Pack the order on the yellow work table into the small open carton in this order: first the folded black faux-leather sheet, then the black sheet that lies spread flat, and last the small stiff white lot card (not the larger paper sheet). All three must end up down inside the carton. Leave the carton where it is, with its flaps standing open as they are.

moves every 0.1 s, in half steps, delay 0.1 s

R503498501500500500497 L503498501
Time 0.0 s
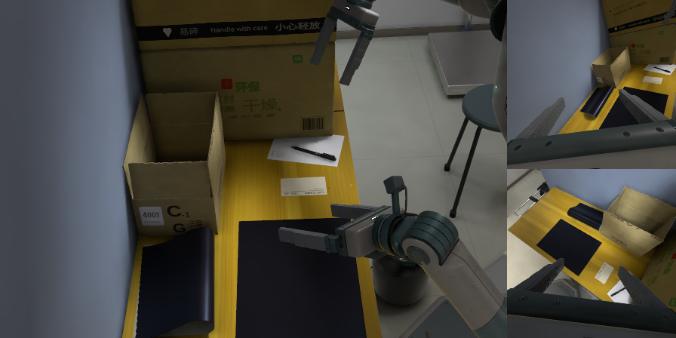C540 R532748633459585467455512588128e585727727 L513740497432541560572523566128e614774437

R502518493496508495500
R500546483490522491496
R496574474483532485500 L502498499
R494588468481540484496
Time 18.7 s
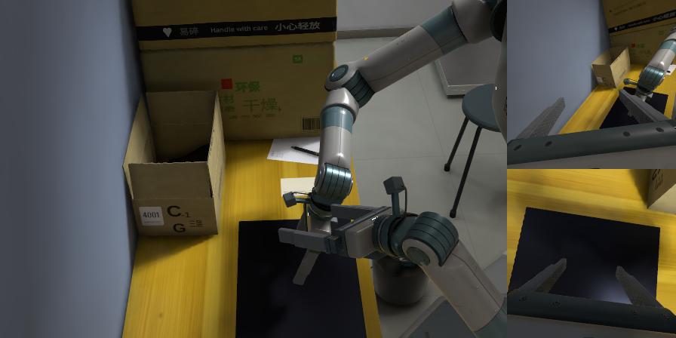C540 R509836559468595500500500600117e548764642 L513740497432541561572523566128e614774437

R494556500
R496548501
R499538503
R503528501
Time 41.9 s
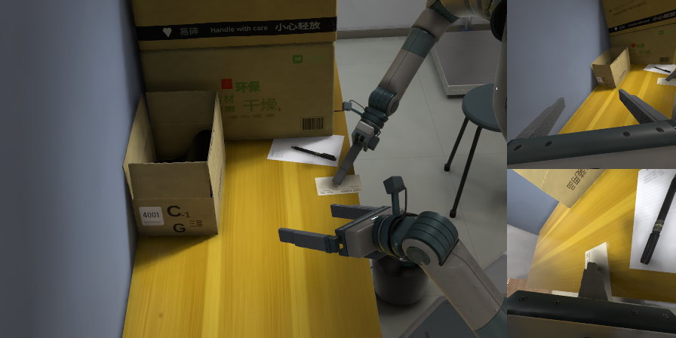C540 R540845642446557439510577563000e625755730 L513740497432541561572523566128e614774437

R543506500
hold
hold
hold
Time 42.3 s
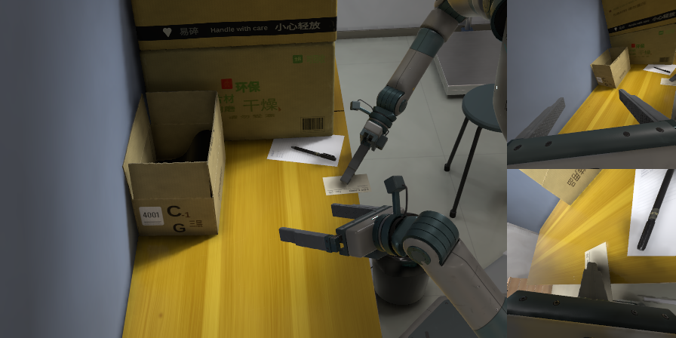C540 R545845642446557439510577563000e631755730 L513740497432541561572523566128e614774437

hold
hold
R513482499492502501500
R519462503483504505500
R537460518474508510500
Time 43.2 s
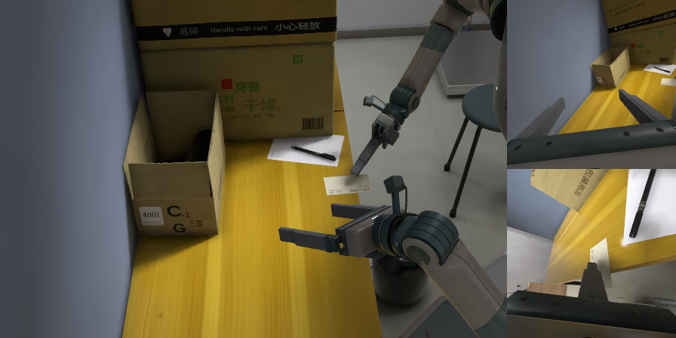C540 R554840646440543433509587548000e638751732 L513740497432541561572523566128e614774437

R590506553462512513500
R572514545461510511500
R552522533462506508540
R529518519473502507540
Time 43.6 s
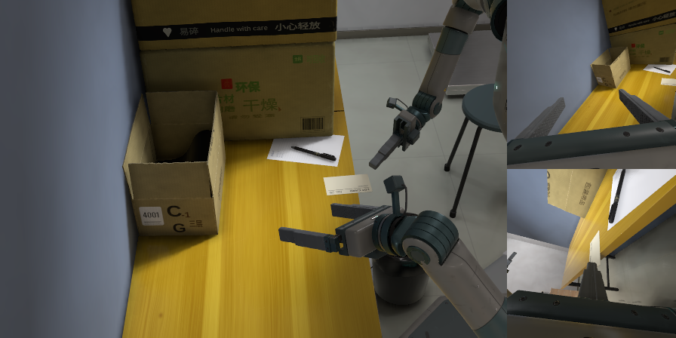C540 R568841655433525430505596529000e643752732 L513740497432541561572523566128e614774437

R514510507484500504539
hold
hold
hold
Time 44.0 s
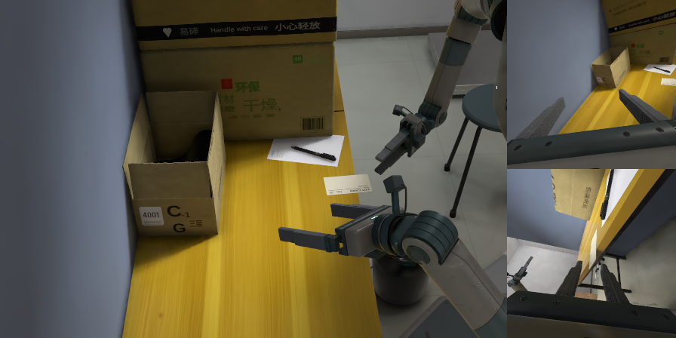C540 R571844657432514428503599517044e644758729 L513740497432541561572523566128e614774437

hold
R478502477
R456508453
R437510433
R435512429
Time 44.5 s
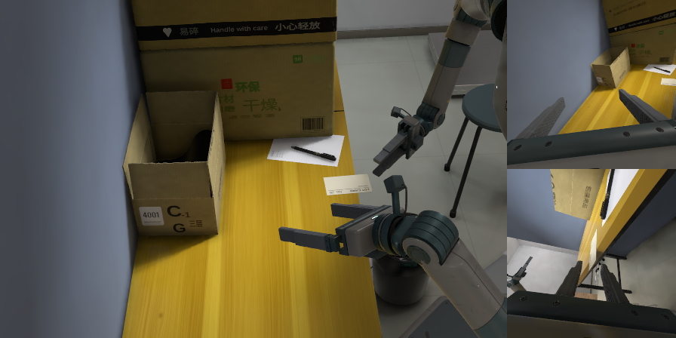C540 R570844656432514428503599517044e643760728 L513740497432541561572523566128e614774437

R447510443
R465504460500500500460
R481494480500500500460
R494486491500500500470
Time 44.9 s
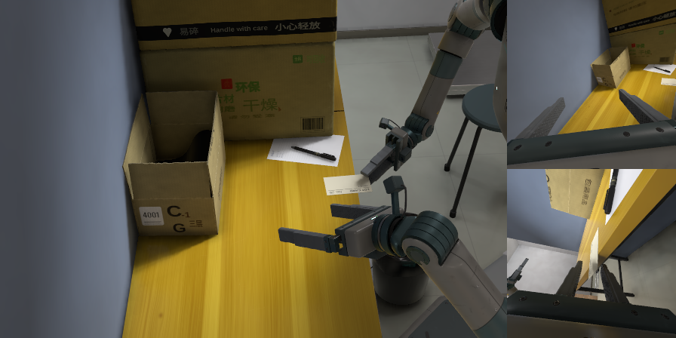C540 R559846644432514428502599516030e639766723 L513740497432541561572523566128e614774437

R499486498
hold
hold
hold
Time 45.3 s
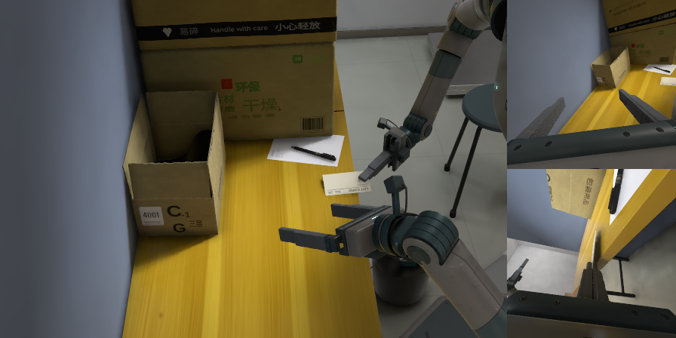C540 R558845643432514428502599516000e639766724 L513740497432541560572523566128e614774437

R492456501509506494500
R480414499520510490500e534430542
R460386497530508484500e528406554
R444386488532498479500e508414546
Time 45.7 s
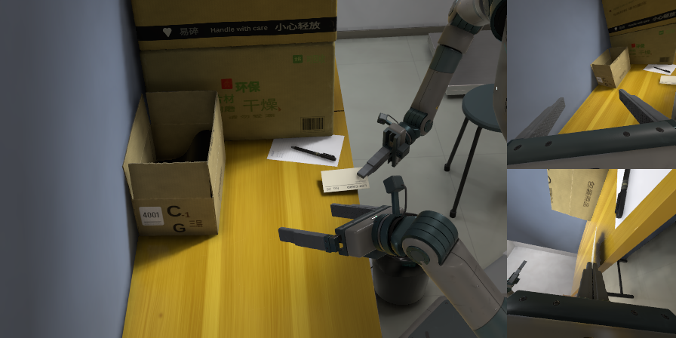C540 R556839644430518431505598521000e641761727 L513740497432541561572523566128e614774437

R424396483533488474500
R414408478529482471500
R412406479527486470500e450484509
R416400479522496470500e457512494
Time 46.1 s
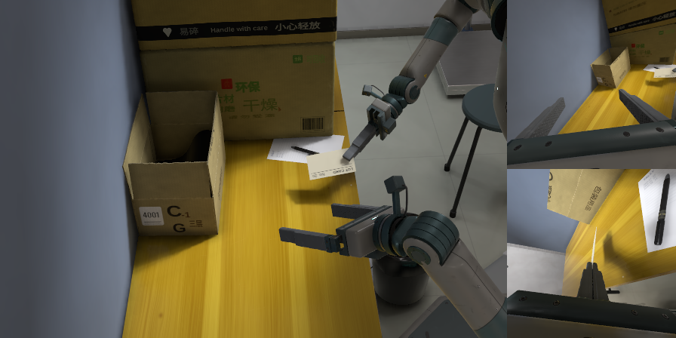C540 R544822641436540435517590539000e640749733 L513740497432541561572523566128e614774437

R427388479518510474500e467538481
R436378480513522478500
R445372481508534482500
R450368483504542483500e435568457
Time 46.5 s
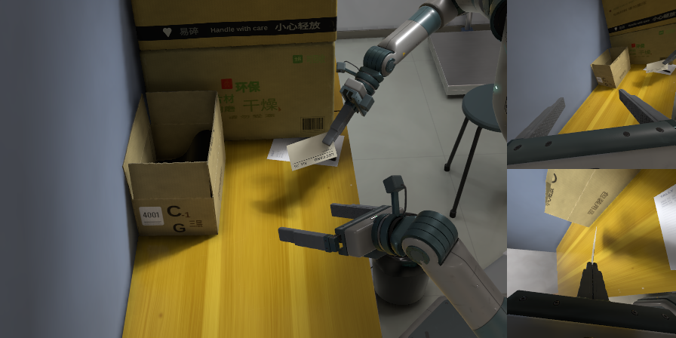C540 R531805637443557441532582548000e633753732 L513740497432541561572523566128e614774437

R451370485501546487500e407560451
R445376487501548487500e376556444
R435388487499548487500e348554427
R422402488499548486500e328542413
